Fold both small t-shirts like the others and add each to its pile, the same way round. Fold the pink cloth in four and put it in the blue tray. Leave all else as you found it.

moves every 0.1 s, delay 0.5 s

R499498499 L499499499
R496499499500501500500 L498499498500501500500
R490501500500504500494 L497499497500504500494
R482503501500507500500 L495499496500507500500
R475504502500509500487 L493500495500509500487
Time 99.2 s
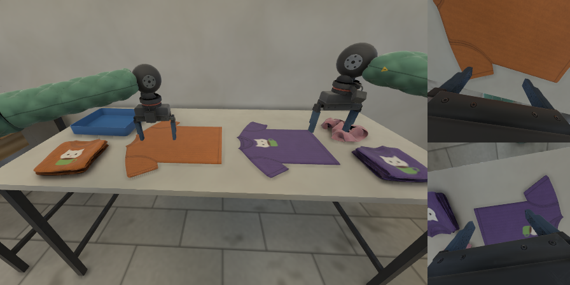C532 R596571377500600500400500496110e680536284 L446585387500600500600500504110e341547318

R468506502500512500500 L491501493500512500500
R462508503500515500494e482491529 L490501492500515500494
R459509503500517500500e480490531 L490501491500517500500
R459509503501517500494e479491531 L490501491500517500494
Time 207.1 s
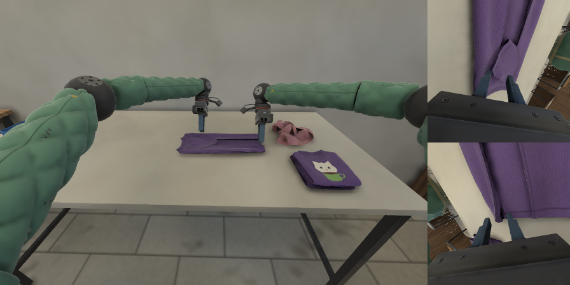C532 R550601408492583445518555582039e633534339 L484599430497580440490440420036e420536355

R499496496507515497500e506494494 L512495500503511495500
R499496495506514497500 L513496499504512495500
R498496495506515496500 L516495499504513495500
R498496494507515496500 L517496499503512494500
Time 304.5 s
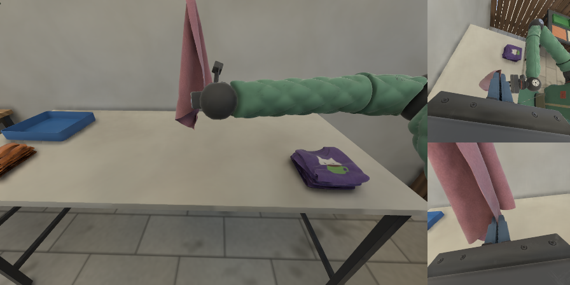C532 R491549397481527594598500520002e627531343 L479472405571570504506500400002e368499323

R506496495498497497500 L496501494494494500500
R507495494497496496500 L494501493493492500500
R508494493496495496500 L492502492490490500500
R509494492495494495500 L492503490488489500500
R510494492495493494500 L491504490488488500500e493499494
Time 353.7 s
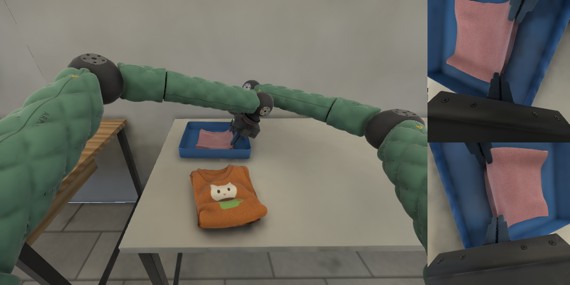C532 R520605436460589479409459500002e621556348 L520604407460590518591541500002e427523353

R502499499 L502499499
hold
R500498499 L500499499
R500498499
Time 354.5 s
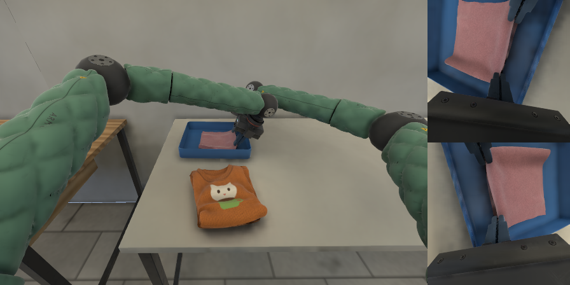C532 R523606436459589479409458500002e624557347 L523605407459589518591542500002e430524354

hold
hold
R500499499500500500511 L499498499500500500511
hold
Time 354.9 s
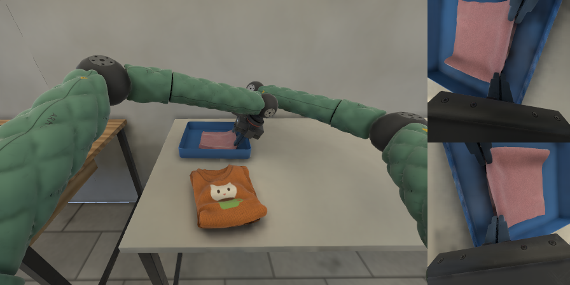C532 R523606436458588479410457500002e624557347 L523605407459589518591542500003e430524354

R499498499500500500505 L499499499500500500505
hold
hold
hold
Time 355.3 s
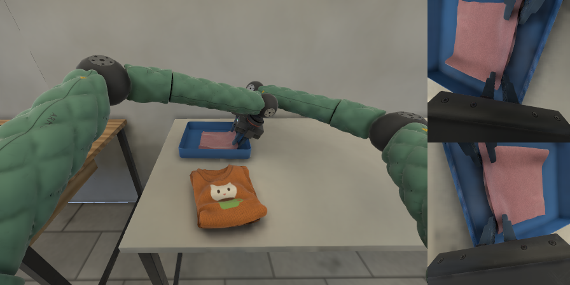C532 R523606436458588479409457500027e624557347 L523605407459589518591542500027e430524354

hold
R499496499 L500495499
R499492499 L499492499
R499488499 L499488498
R499485498e493495504 L499485498e504503501
R499482498 L499482499e505495499
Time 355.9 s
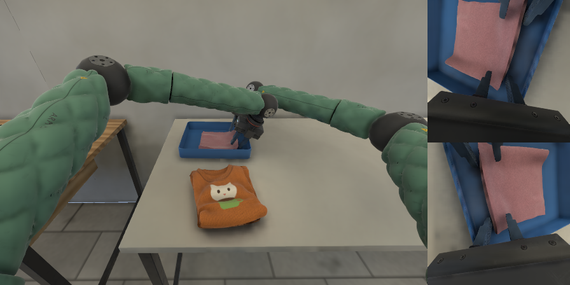C532 R523606436458588479410457500032e624557347 L523605407459589518591542500032e430524354

R500479499 L499480499e505494499
R500478499 L500477499e505495499
R499479499 L499479499
R499481499 L499481499
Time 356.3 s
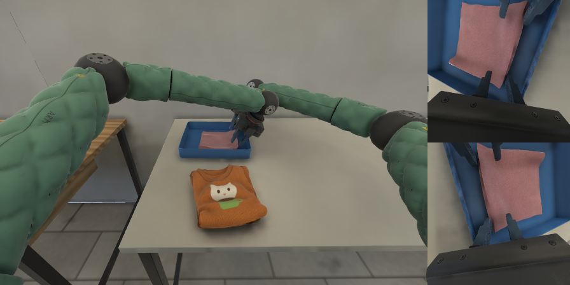C532 R523601436458588479410457500032e624554347 L523601407459589518591542500032e429522353

R499485499 L499485499
R499490499 L499490499
hold
hold
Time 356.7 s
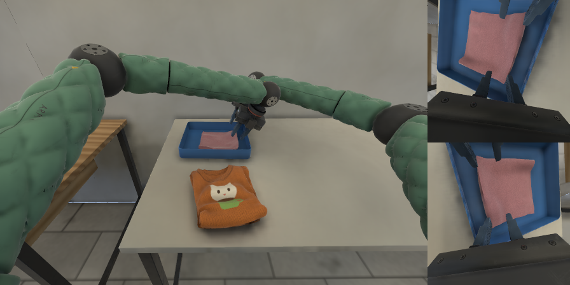C532 R523593436458588479410457500032e623550347 L523593407459589518591542500032e429517352

hold
R503494499501500499503 L496494498500500499503
R507488499501500498509 L492488496499500498509
R511481498501501497500 L488482493499500497500
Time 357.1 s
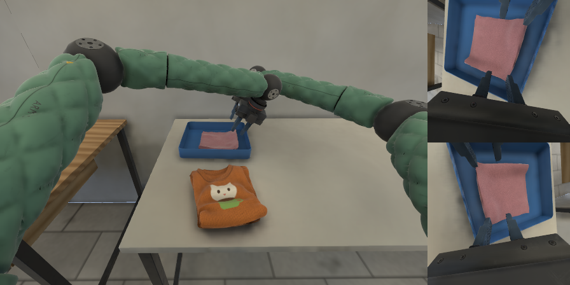C532 R523589436458588479410457500032e623549347 L523589407459589518591542500032e429516351

R516477497502500496508 L484478491499499496509
R522473495503500495500 L479474488498499495500e475495495
R525470493503500494510 L475471485497499494509e470493493
R528470489503500493500 L473470482497499494500
R530471488503500493508 L472472480497499494508
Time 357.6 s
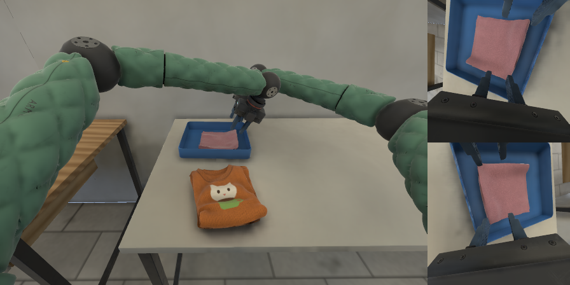C532 R525586436460589480409459500041e624546345 L521586406460590518592540500041e424514350

R530475485503500493500 L472476478497498493500
R531478483503500493507e515488487 L471478477497498493507
R530479478503500493500e517489485 L471480476497499493500
R529481474503500493506e519491483 L473481475497499493506
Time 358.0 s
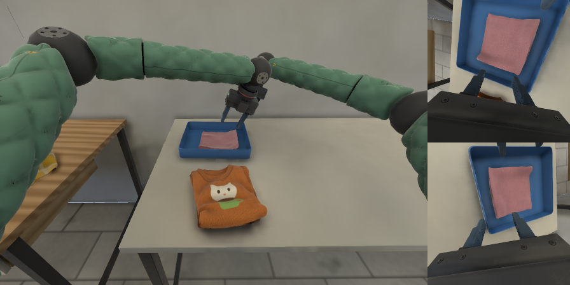C532 R534577434466592483406465499059e629541342 L513576402466593515594534500059e414510347

R529483471503500494500e521493481 L474483474497499494500
R526484469503500494505 L476485475497499495506
R527486467502500494500 L476487475497498495500
R525487467502500495506 L477488475498499495505e472504486
